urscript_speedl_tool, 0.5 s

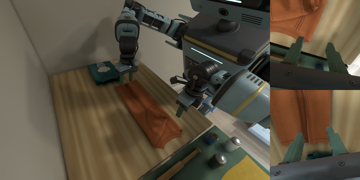R -13 434 535, 0 100 1, -78 1 -62, 45. L 245 428 338, 1 100 0, 78 -1 63, 45. Base. Camera 536, 5 68 73, 100 -8 0

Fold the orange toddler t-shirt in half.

speedl(in_tool([0.000, 0.000, 0.000, 0.00, 0.00, 0.00]), a=5) # right
rq_move(150) # right
speedl(in_tool([0.000, 0.000, 0.000, 0.00, 0.00, 0.00]), a=5) # left
rq_move(150) # left
set_base([-0.014, -0.001, 0.265])
